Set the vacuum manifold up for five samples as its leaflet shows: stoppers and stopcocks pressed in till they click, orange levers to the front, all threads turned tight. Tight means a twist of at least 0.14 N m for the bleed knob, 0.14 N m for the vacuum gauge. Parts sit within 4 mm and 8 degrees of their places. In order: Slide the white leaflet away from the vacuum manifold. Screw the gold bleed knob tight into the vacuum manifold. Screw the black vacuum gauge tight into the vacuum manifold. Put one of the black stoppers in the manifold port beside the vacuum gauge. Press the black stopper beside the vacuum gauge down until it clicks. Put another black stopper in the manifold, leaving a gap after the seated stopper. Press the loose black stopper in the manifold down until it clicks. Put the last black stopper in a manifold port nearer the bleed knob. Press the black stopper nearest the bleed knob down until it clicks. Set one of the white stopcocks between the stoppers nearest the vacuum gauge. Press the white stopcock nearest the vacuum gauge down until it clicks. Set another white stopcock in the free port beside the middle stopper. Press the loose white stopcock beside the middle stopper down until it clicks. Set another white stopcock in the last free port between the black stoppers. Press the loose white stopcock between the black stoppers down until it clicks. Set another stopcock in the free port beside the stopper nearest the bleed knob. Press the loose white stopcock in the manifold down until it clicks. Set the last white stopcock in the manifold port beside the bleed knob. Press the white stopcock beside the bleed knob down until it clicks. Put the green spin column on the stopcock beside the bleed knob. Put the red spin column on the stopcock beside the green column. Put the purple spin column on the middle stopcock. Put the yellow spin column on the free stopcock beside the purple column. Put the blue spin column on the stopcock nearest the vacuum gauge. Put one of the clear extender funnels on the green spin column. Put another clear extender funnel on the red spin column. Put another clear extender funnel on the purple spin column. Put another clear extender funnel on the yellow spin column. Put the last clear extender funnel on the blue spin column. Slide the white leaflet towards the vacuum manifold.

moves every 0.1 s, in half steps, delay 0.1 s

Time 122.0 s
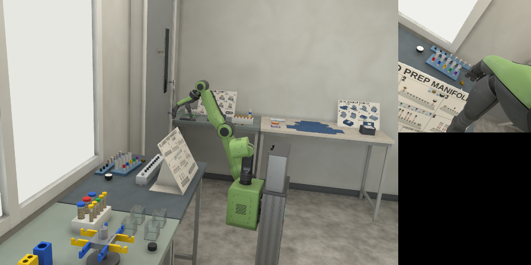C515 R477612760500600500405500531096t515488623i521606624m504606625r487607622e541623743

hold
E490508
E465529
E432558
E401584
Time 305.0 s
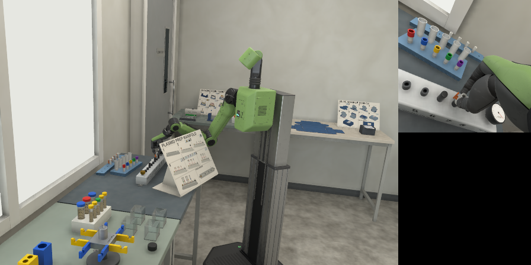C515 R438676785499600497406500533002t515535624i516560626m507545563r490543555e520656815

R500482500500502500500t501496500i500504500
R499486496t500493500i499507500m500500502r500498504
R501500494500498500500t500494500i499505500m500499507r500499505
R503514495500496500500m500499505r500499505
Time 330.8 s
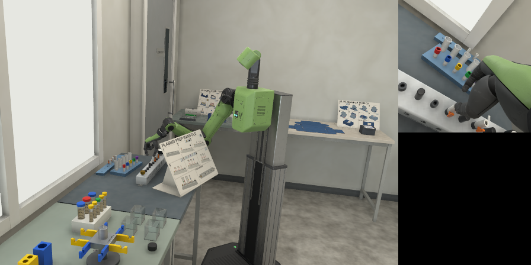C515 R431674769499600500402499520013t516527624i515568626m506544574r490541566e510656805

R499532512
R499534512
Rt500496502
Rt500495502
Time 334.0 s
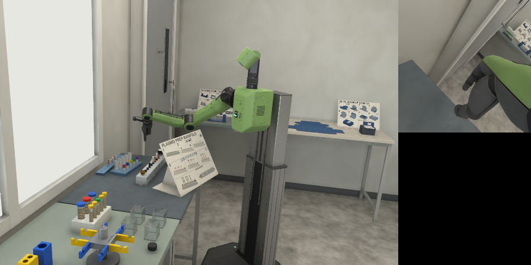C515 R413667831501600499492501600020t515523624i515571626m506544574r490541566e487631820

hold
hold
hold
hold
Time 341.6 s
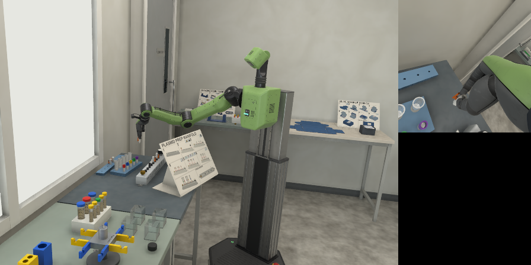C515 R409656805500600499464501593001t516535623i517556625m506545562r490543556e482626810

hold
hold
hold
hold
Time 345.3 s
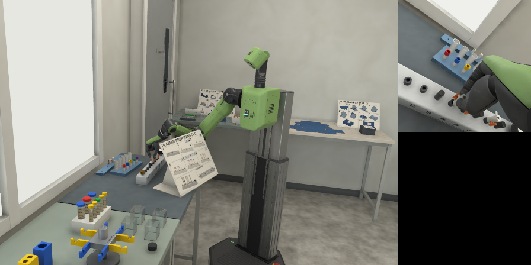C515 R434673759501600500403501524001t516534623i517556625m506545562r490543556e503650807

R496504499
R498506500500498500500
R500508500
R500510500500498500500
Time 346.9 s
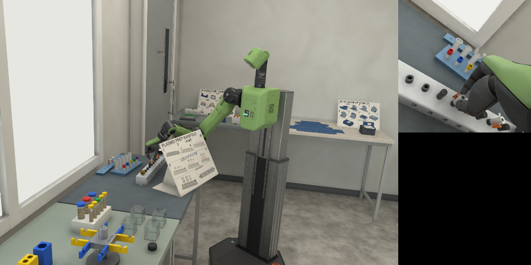C515 R433675758501600500403500522009t516530624i516562625m506545563r490543556e503650807

R503498503i499505500m500499505r500499506
R506514501500498500500m500499508r500499506
R504524499500496500500r500499505
R505520495500492500500m500500505r500499504
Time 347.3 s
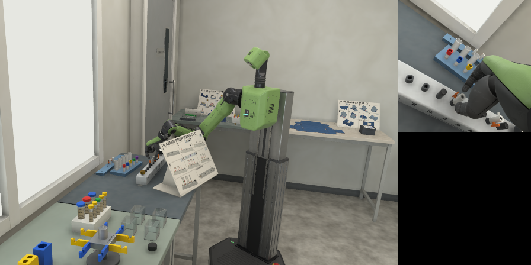C515 R434677759501600501402501521013t516527624i515567625m507543571r490541564e504651808

R505508487500490500500
R508500483500490500500m500500502
R507500485500492500500
R509500488500492500500
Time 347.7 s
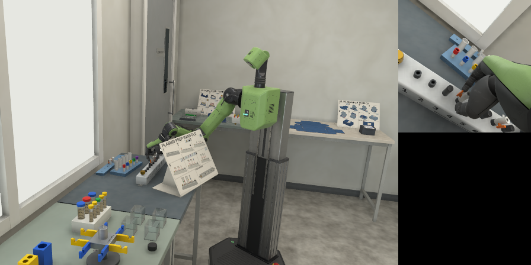C515 R435678756501600501401500515013t516526624i515567625m507543574r490540566e506652807

R512500490500494500500
R514500491500494500500
R514498491500494500500
R508486493500498500500
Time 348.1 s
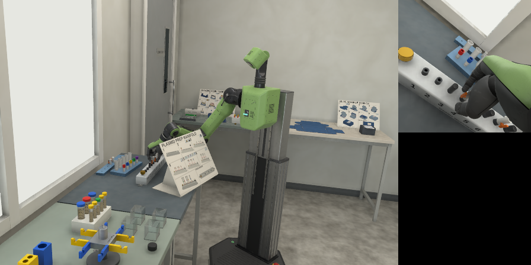C515 R438678754501600501400500510013t515526624i515567625m507543574r490540566e507653807

R493476496500504500500
R453480502500512500500
R421494507500516500500
R439512509
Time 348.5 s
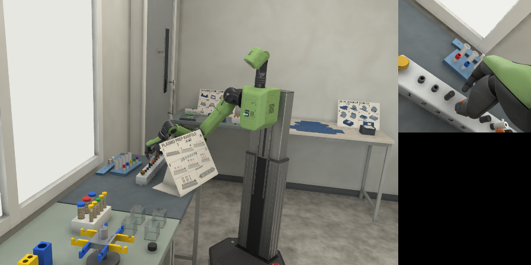C515 R430674754501600501401501517013t515526624i515567625m507543574r490540566e501649802

R478524508
R509518506500498502500
R522506505
R523502505
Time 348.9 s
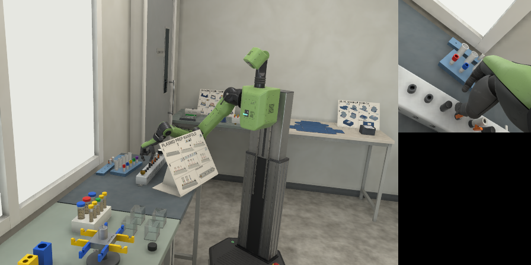C515 R429678756500600500401500517013t515526624i515567625m507543574r490540566e502650804

R519502506
R511500504
R504496501
R501486496500502500500
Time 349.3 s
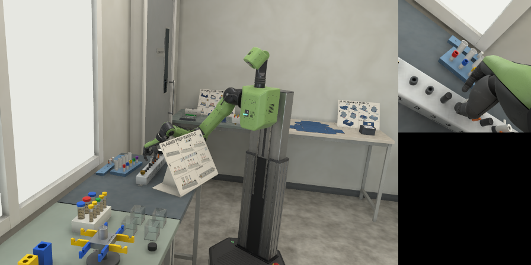C515 R431678757500600500401500517013t515526624i515567625m507543574r490540566e503650806

R499474494
R496474499500506500500
R494480509500510500500
R491490521500514500500
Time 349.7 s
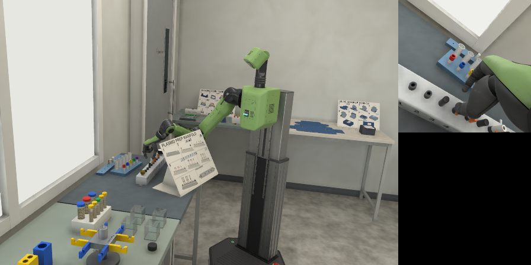C515 R431673757500600500402500521013t515526624i515567625m507543574r490540566e501649805

R488498526500516500500
R492502519
hold
R500500500
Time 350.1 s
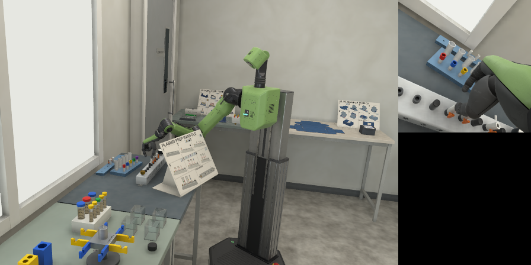C515 R429673760500600500404500528013t515526624i515567625m507543574r490540566e500648806

hold
R500500498498502500500
R507504485487508503500
R514510474478512508500
R512520482483508504500
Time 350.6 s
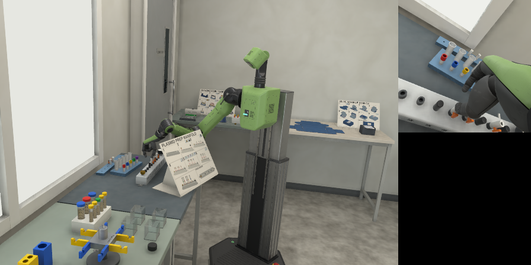C515 R430674757497600492406500533013t516526624i515567625m507543574r490540566e502649806

R505526495493502503500
R503522505
R506510510500502500500
R507502508
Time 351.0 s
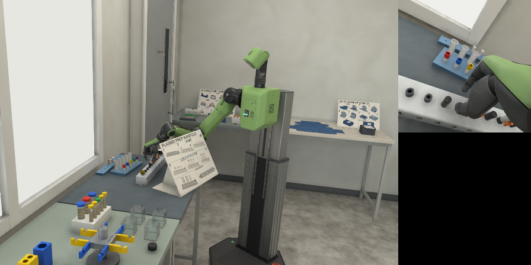C515 R431678757496599489406500534013t516526624i515567625m507543574r490540566e504651808

R504496501
R501486496
R497474493
R494472499507498497500
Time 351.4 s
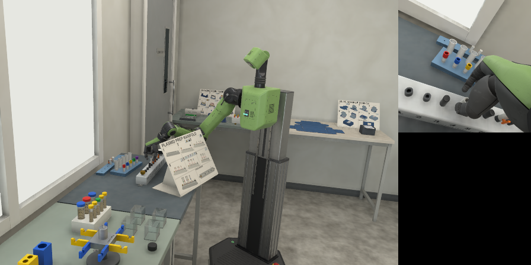C515 R432675757496599489406500535013t515526624i515567625m507543574r490540566e503650807

R493478505513492495500
R489490512515490495500
R486500517513492495500
R489502514509496498500
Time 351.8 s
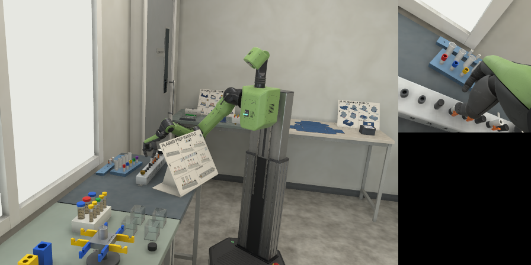C515 R429673760500600499404501530013t516526624i515567625m507543574r490540566e500648806

hold
hold
hold
hold
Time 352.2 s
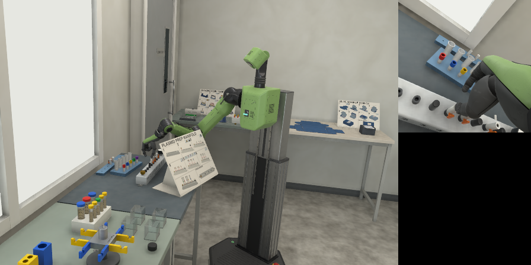C515 R429673760500600500404500529013t516526624i515567625m507543574r490540566e500648806

R500506500500498500500
R500512500
R502514502
R503516505t499500501
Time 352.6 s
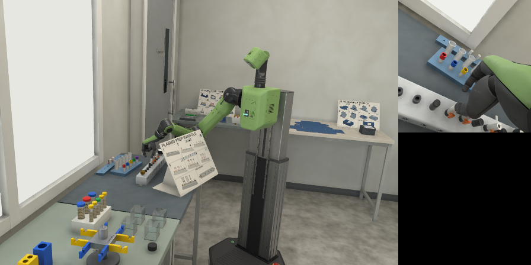C515 R429674760500600500404500528013t516527624i515567625m507543574r490540566e501648806

R500520508
R499526512
R497532514t499498501
R497536516
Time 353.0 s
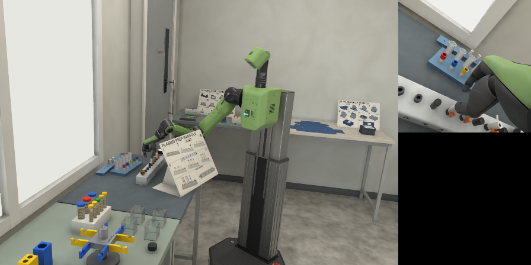C515 R429674760499600499404500528011t515529624i515567625m507543574r490540566e501648806

R497536516503502497500t500496502
R496534518t500495502
Rt501493502
Rt501492502
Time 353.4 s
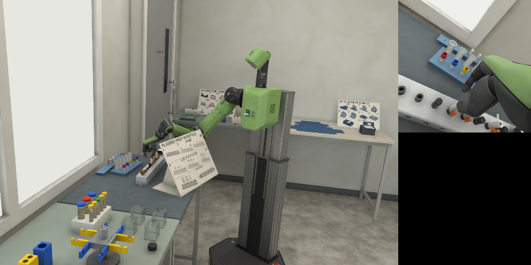C515 R430674760500600499404500528009t514531623i515567625m507543574r490540566e501648805

R496532520t502487502i500504500
R497522516t502486502
R496508511t502484502
R496496507t502483503
